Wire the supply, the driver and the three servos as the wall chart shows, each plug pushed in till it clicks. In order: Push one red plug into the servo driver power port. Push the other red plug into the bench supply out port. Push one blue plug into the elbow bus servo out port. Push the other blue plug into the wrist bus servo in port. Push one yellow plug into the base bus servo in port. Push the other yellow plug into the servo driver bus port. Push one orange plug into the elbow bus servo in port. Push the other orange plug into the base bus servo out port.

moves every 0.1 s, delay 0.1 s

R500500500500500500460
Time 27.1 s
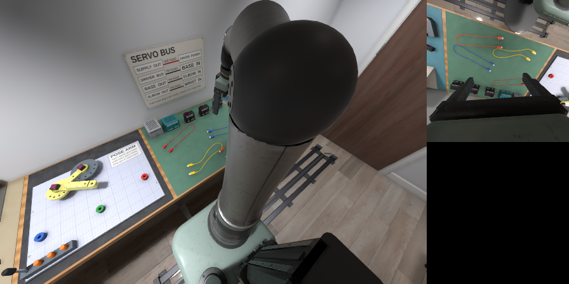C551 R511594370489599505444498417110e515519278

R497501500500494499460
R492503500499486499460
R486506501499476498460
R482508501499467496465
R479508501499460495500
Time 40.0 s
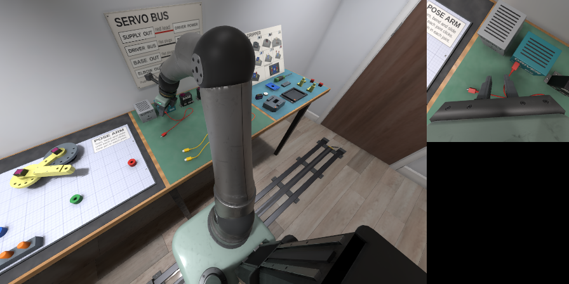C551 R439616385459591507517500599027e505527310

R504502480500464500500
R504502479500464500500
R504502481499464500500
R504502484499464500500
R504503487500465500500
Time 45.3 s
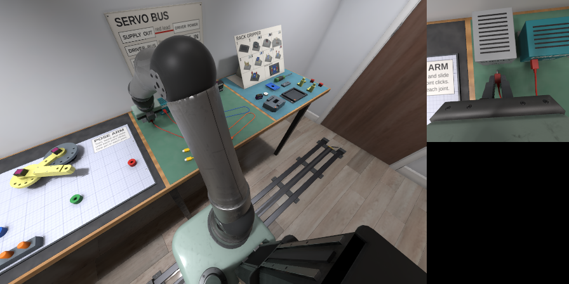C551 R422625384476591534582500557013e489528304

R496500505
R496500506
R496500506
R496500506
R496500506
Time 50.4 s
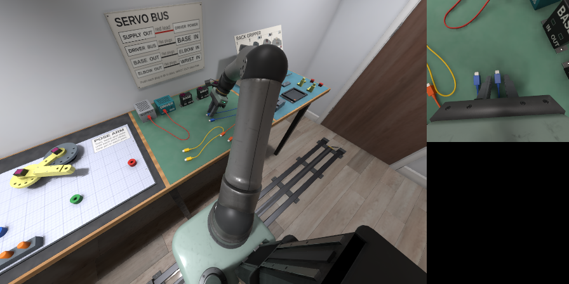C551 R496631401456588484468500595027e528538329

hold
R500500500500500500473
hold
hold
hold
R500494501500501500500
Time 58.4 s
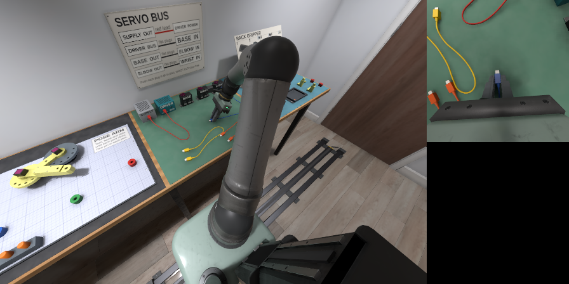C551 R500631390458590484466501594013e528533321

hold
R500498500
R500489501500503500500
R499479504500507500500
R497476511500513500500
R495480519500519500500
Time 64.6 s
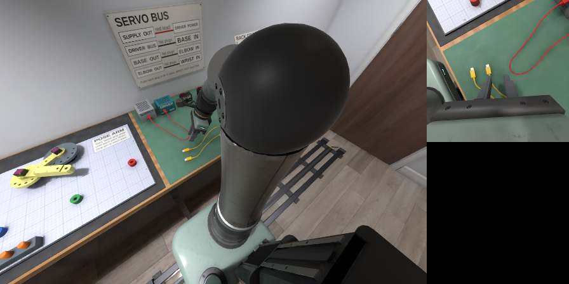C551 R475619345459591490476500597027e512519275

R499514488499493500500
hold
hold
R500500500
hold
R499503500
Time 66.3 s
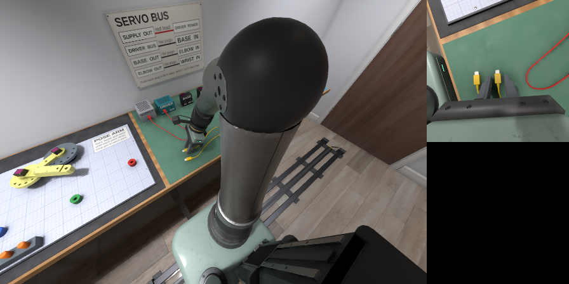C551 R471631341460591486468501595027e512520282

hold
hold
hold
R500494501500502500500
R500482502500505500500
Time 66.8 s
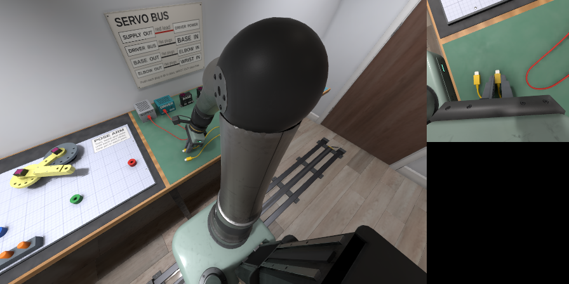C551 R471630341460591486469501595013e512519281

R499476509500510500500
R499477521500515500500
R498483536500521500500
R498492548500527500500
R498499557500530500500
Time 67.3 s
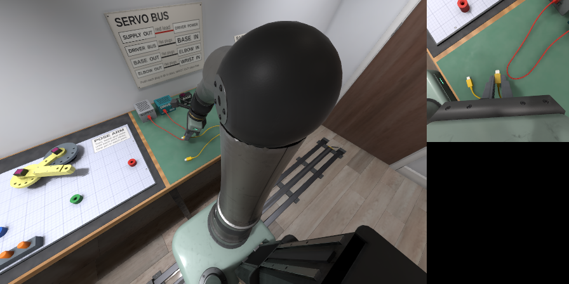C551 R471620356458591500503501600013e513519281

R498501562501531500500
R499501563501531500500
R499501563501531500500
R499502561501532500500
R499502557501532500500
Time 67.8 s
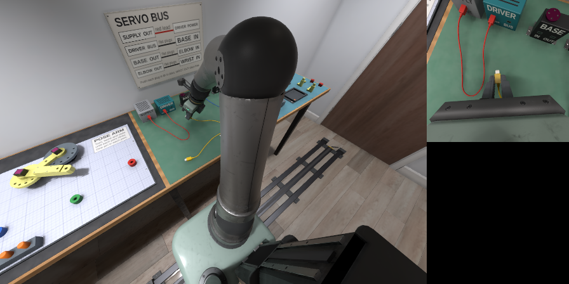C551 R470621390466591524559501581013e512523300

R497503551501527500500
R493505545501519500500
R490508536501511500500
R488509527501506500500
R491507516501503500500
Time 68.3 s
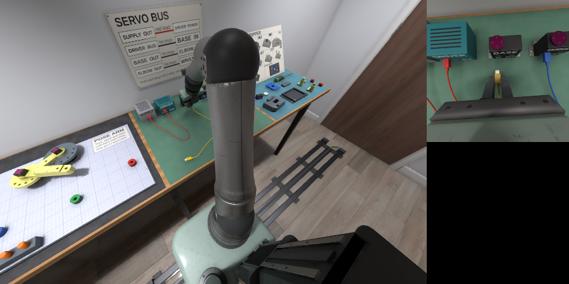C551 R467624413475591534581501558013e506530316

R496504507
hold
R499500500500500500500
hold
hold
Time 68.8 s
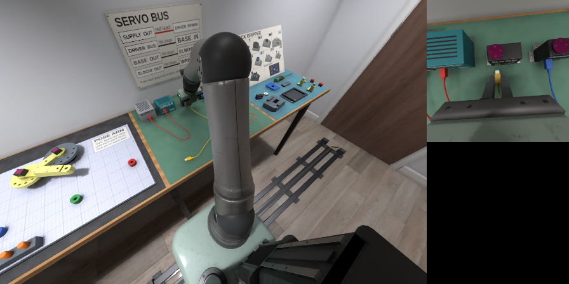C551 R466625414475590535582500557013e505530317

R498500502
R496500505
R495500507
R496499507
R496499507
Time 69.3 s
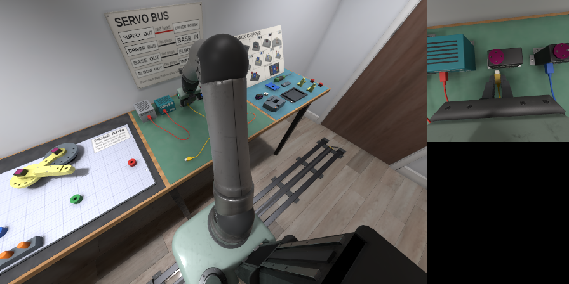C551 R464624417475590535582500557013e504532319

R495500507
R494499508
R494500508
hold
hold
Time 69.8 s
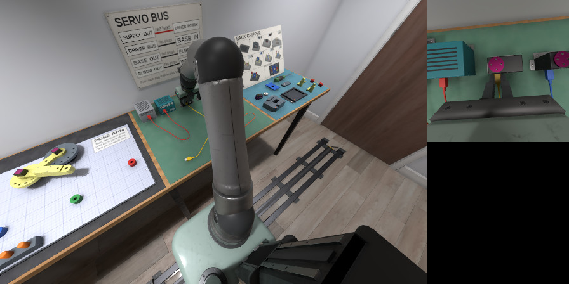C551 R462625420476591534582500557013e503533322

R499499501
R500499499
hold
hold
R500499499500500500514
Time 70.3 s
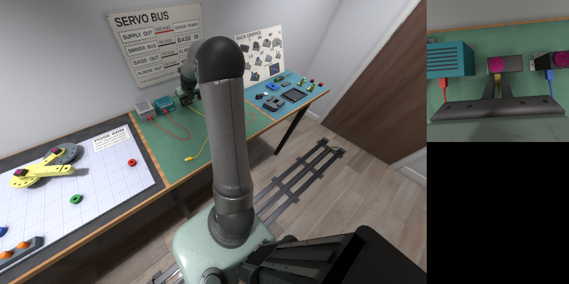C551 R462625419475590535582500557013e503533321

hold
hold
hold
R501499499
R503491494500499500500
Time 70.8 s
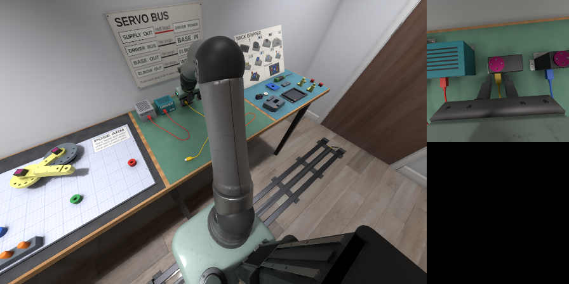C551 R463624419475590535582500557027e503533321

R506482488500497500500
R508480478500493500500
R509483467500488500500
R509491455499481500500
R509498445499477500500
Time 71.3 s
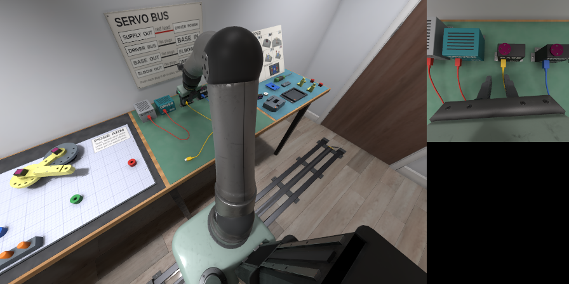C551 R466616404469590529570500572027e510526308

R509502441499476500500
R509502439500475499500
R510502440500475499500
R511502440499476500500
R511502440499476500500
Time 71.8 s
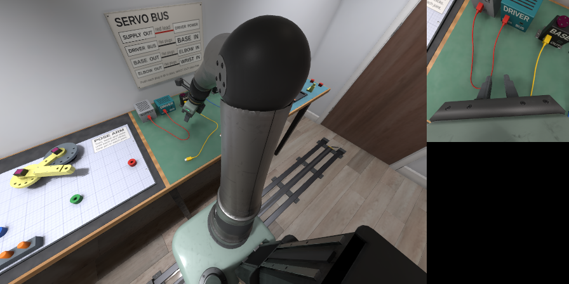C551 R472617371460591513530500595027e513520286

R510502440499475500500
R510502439499475499500
R511503441499476499500
R510503448499477500500
R508506459499479500500
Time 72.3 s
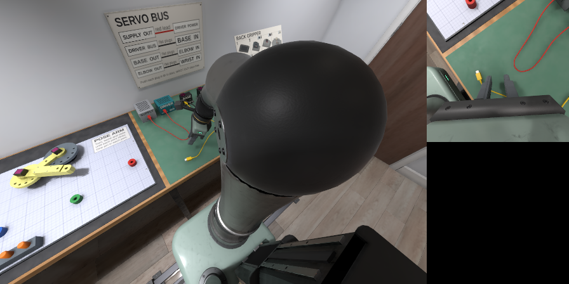C551 R477618339459591494485499599027e512520265

R506511473499484499500
R503515484499490499500
R502511493
hold
R500500500
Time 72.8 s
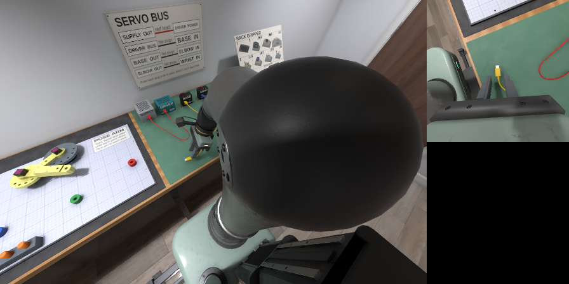C551 R478623330461591487469500595027e513520263

hold
R500501500
R498505500500499500500
R496510499500498500500
R494513499500498500500
R493514498
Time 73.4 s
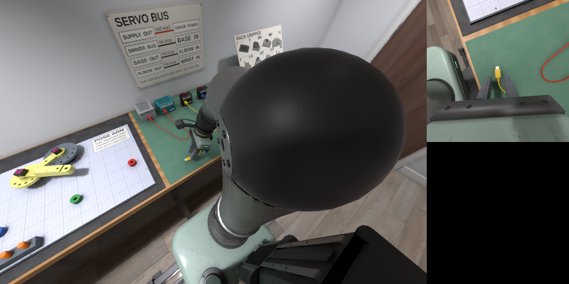C551 R477627330461591486467501594027e513519267

R494512498
R496509499
hold
R500501500
hold
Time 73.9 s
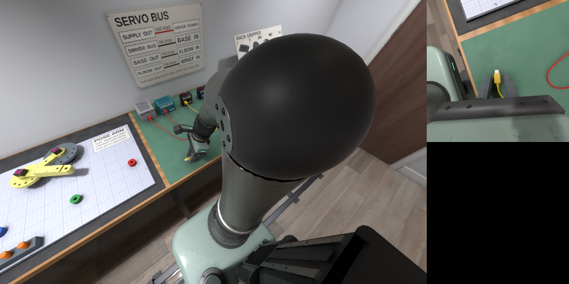C551 R475631330461591486467501594027e513519270

R500500500
R500500500500500500473
hold
hold
hold
R500498500
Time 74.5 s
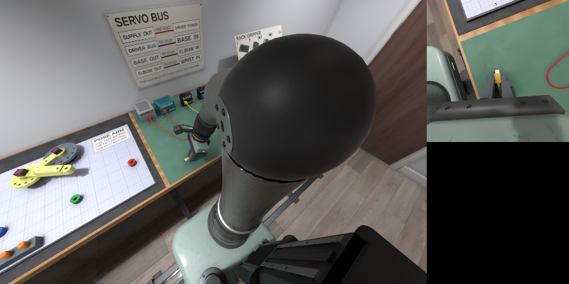C551 R475631330461591486467501594013e513519270

R499488501500503500500
R498477505500507500500
R494475516500513500500
R490480529500519500500
R485489542500525500500
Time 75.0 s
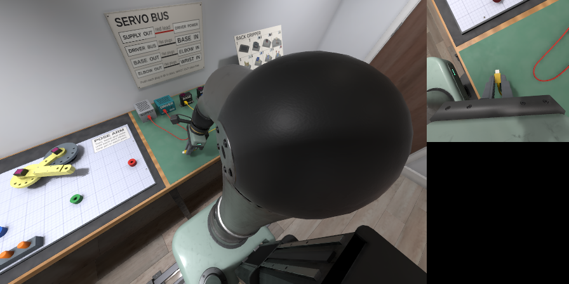C551 R473621337460591494486501599013e512519265

R481497553500529501500
R479501559500530501500
R479501560501531500500
R479501561501532500500
R479501560501531500500
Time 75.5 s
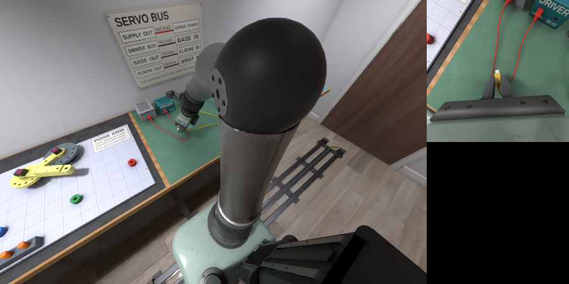C551 R462620368463591516542501591013e512520286

R481501558501531500500
R482502554501530500500
R482505547501524500500
R482507540501516500500
R484508531501509500500e488512528
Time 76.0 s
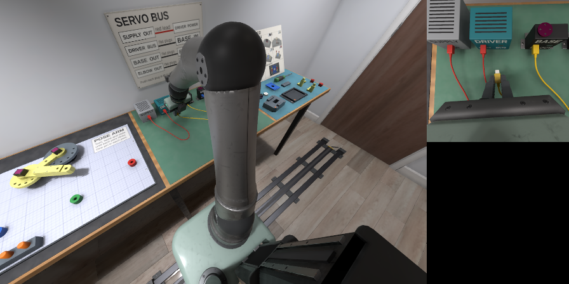C551 R452622396475591532579501561013e504526307

R487509523501505500500
R493506512
R497502503
R500500500500500500500
hold
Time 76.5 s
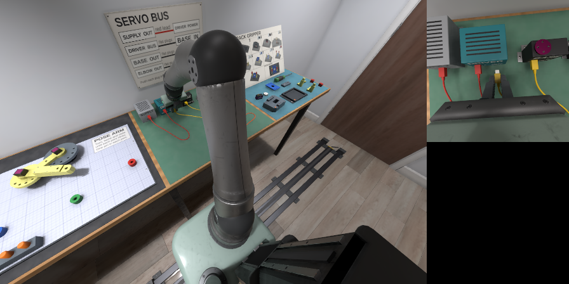C551 R449625402476591534582500557013e502529313

R500500500
R498500503
R496500506
R495500507
R495500506
R495500507
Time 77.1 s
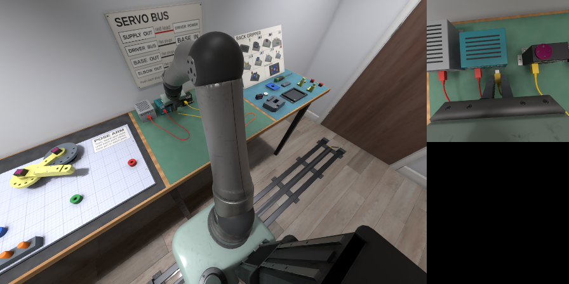C551 R447625405476591533582500557013e501530315

R495500507
R495500507
R494500508
R495500507
hold
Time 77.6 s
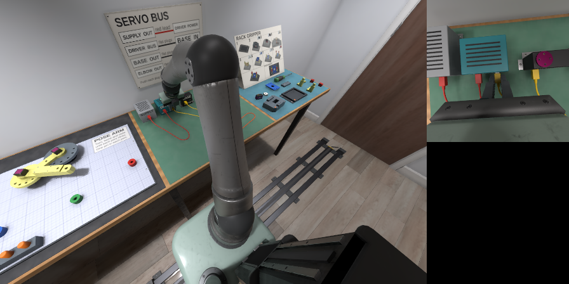C551 R445625407477592532582501557013e499532318

R499500501
R501500499
hold
hold
R501500499500500500514
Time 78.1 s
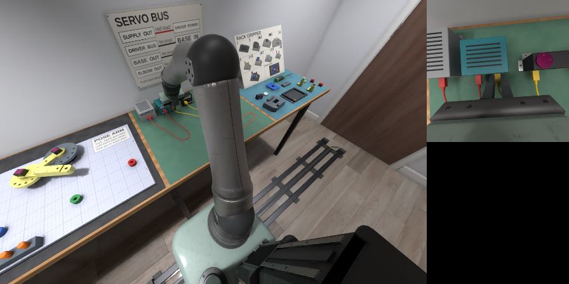C551 R445625407476591534582500557013e500531317

hold
hold
hold
R500498499
R503489495500498500500
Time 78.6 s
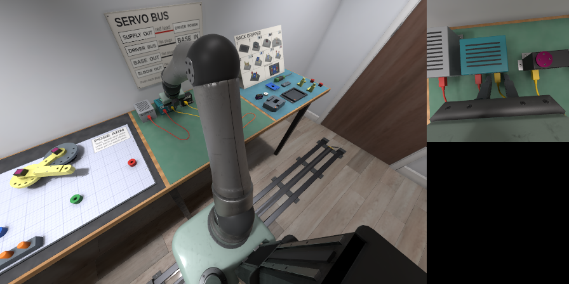C551 R446624407476591534582500557027e500531317

R508481491500496500500
R517480487500491500500
R525484484500484500500
R534492480500475501500
R540499478500468501500
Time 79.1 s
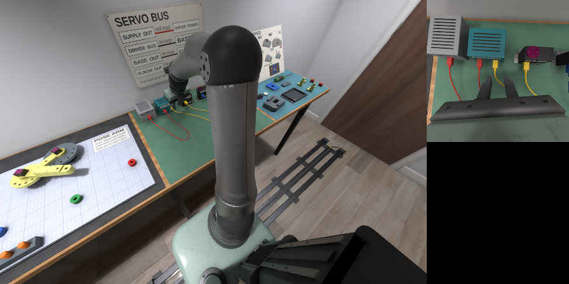C551 R456616399468591527565500576027e510526308

R545501477500465501500
R548502475500465501500
R549502474500465502500
R550502474500464502500
R551503474500464501500
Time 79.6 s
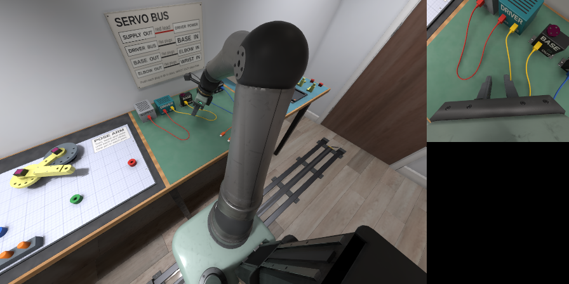C551 R483617385456590502504500600027e522524304

R551503474499464501500
R552502474499465501500
R551503475499465501500
R541504480498469500500
R531506486498474500500
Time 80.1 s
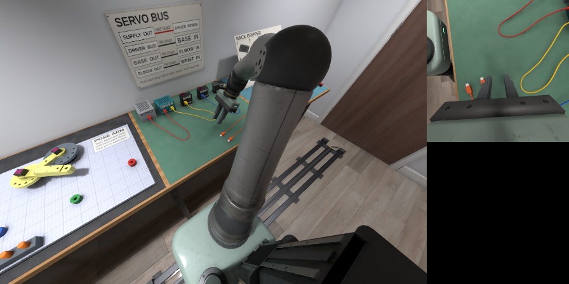C551 R509618371462589474443500582027e530526306

R521511490499480500500
R514515493499487499500
R507511496500494499500
R502504499500498500500
hold
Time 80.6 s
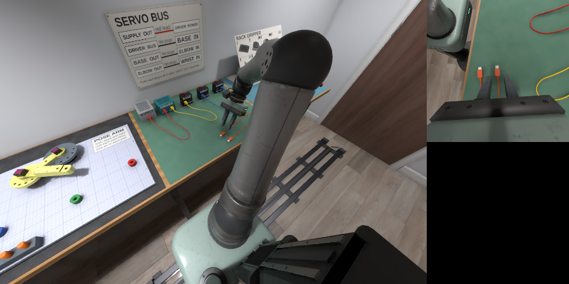C551 R515623368468588465426500568027e533528309

hold
R499505498
R497510496500501500500
R495513494
R495514494
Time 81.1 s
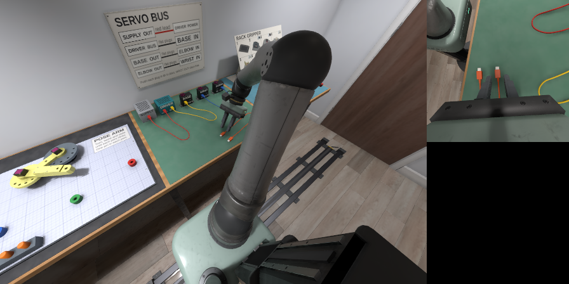C551 R514627366468588465427500568027e533528309

R496512495
R497509497
hold
hold
R500500500
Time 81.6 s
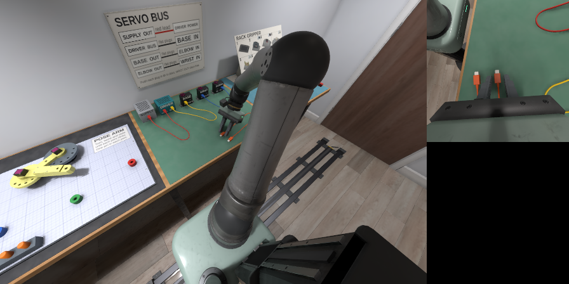C551 R513631365468588465427500568027e533529310

hold
R500500500500501500473
hold
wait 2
R500498500
R500489501500504500500
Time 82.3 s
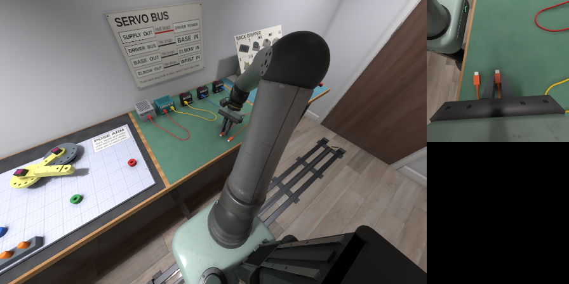C551 R513630365468588466428500569013e533528310

R500479504500508500500
R500476513500514500500
R500479524500519500500
R500487533500524500500
R500495538500528500500
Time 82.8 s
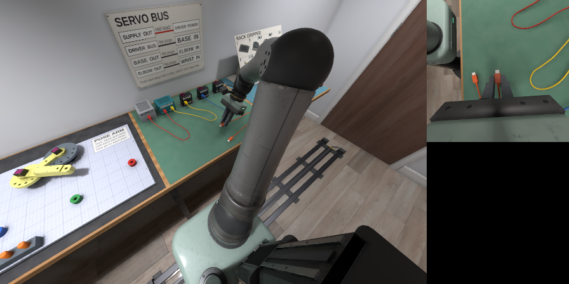C551 R513620375459588477452501588013e532527308

R501500545500531500500
R501501549500531500500
R502501551501531500500
R503501552501531500500
R503501552501531500500
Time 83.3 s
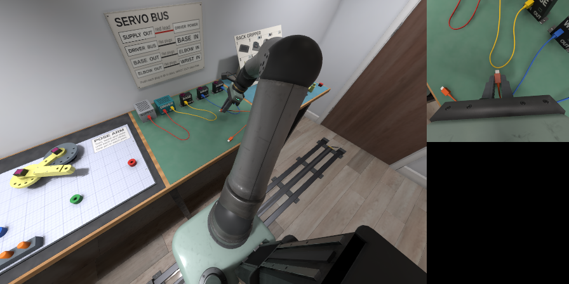C551 R514620402453588503509501600013e535532317

R503501552501531500500
R504501551501531500500
R505501550501531500500
R504501545501532500500
R503502540501530500500
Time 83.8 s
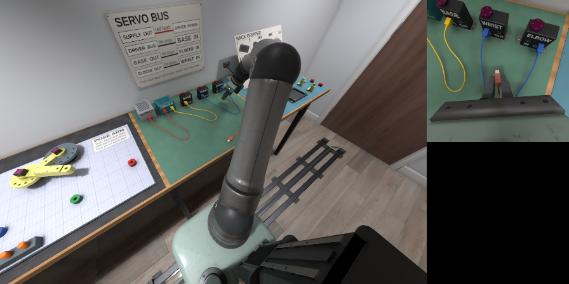C551 R517621429463588529563501577013e531537327

R499504538500522499500
R494507537500514499500
R490509530501509500500
R490508521501506500500
R494505511
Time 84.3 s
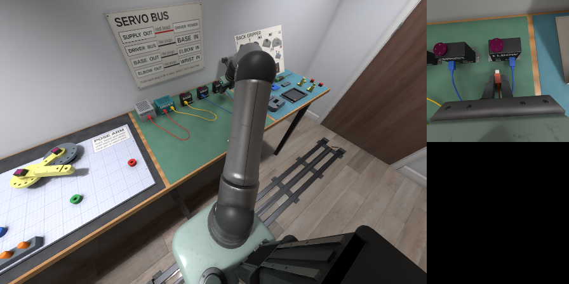C551 R514624446472588538582501558013e525545338

R498502503
hold
hold
R498500502
R496500505
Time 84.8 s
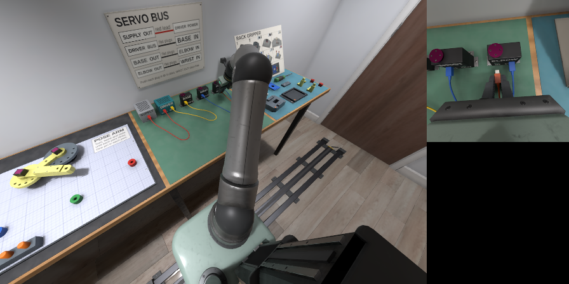C551 R513624447472588539582501557013e525545338

R496500506
R496500506
R496500505
R496500505
R496499506
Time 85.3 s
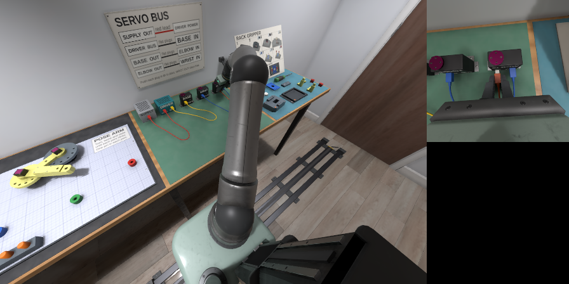C551 R511625450473588538582501557013e523548341

R495499507
R495499507
R494499507
hold
hold
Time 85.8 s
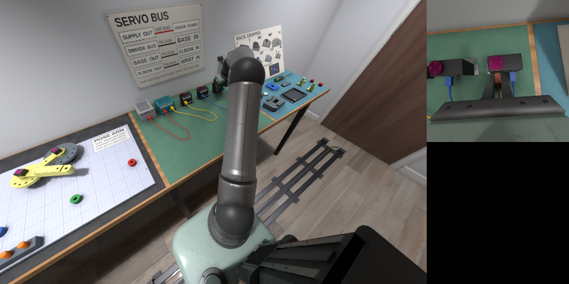C551 R510625452473589537582501557013e522549343

R499499501
R500499499
hold
R500499498
R500499498500500500500
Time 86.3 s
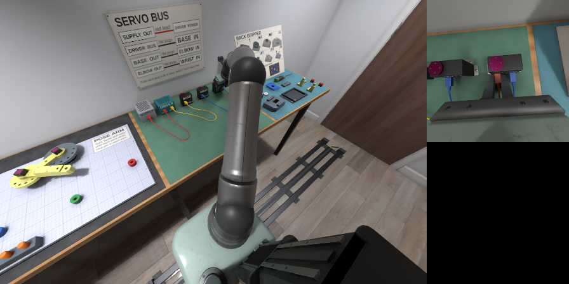C551 R510625452473588539582500557013e523549342

hold
R500499499500500500514
hold
hold
hold
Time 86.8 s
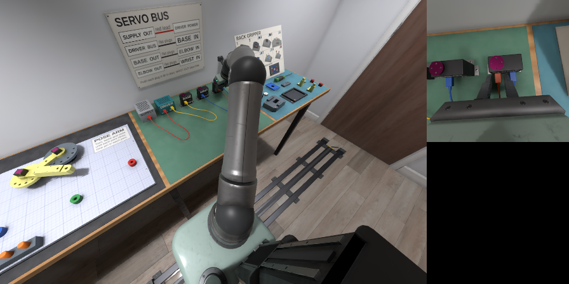C551 R510624452473588539582500557027e523548342

R501499498
R504490494500498500500
R506481487500495500500
R508480477499490500500
R508485467499484500500
R507492455499476499500
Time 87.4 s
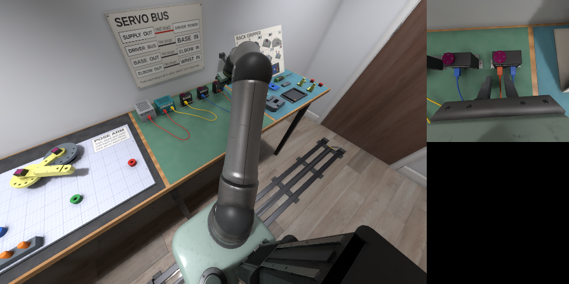C551 R513617444469588535575500566027e527542334

R506498444499468499500
R507501438499465500500
R508502435499465500500
R508502434499465499500
R509502435499465499500
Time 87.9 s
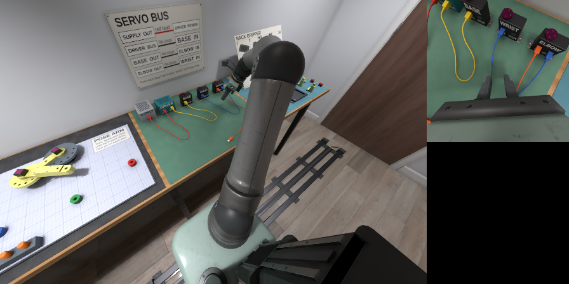C551 R516617412456589511524500597027e534533319

R510502435499464499500
R510502434499464499500
R510502435500465499500
R511502437500465499500
R510503449499468499500
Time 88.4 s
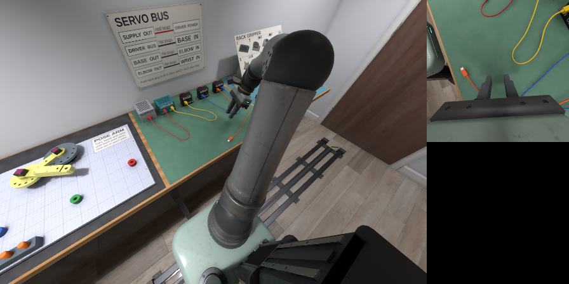C551 R521618376460590483459499591027e532526304

R507505463499473499500
R505511475499480499500
R504515484500487499500
R502511493500494500500
hold
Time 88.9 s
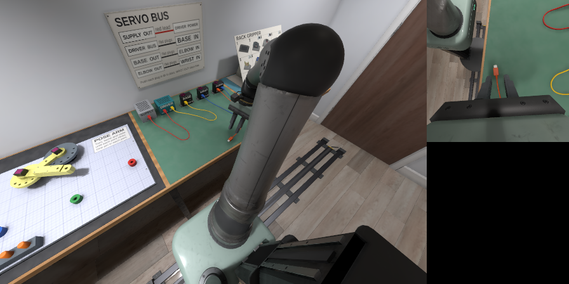C551 R524623360471591469427500568027e530524300

R500501499
hold
hold
R498504498
R497510496
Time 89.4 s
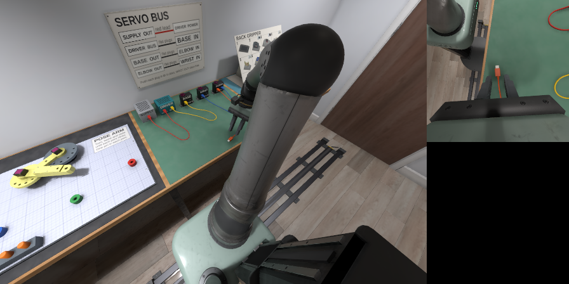C551 R524623359471590469427500568027e530524301

R496513496
R496514495
R496512495e505502502
R497509497
R499505499
